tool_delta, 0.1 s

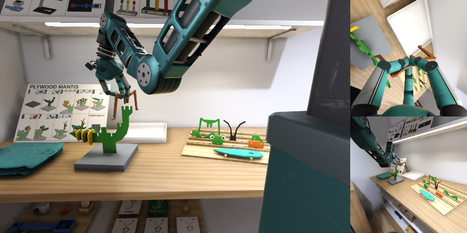R -208 76 668, 17 84 51, 77 -44 46, 1, tips 0 -7 151, 6 3 151, -12 7 153. Base. Camera 1073, 0 24 97, 100 0 0

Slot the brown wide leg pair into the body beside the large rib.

R500447479504504485506t500513492i481489486m524486483 B500500500
